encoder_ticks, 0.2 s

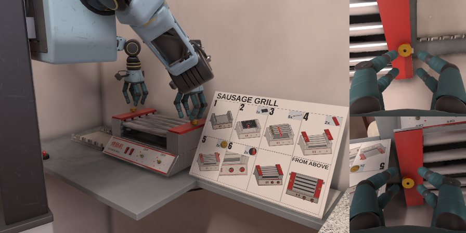R joints 45 -8 -54 68 32 -101 -44, 461 66 188, 0 0 -100, -14 99 0, 33, tips 19 -25 131, 19 25 131, -19 25 131, -19 -24 131. L joints 50 77 -70 107 72 -74 -49, 418 387 191, 3 5 -100, -17 99 4, 33, tips 18 24 131, 19 -25 131, -19 -24 131, -19 24 131. Torso joints 902. Base. Camera -187 -763 445, 56 79 -24, 82 -58 -1
2558,1956,1431,2827,2408,897,1552,33,19,-25,131,19,25,131,-19,25,131,-19,-24,131,2611,2926,1257,3266,2872,1205,1487,33,18,24,131,19,-25,131,-19,-24,131,-19,24,131,902,0,0,2048

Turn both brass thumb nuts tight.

2558,1956,1432,2827,2408,896,1552,33,19,-25,131,19,24,131,-19,24,131,-19,-24,131,2608,2908,1265,3225,2910,1199,1541,32,18,25,132,19,-25,132,-19,-25,131,-19,25,131,902,0,0,2048
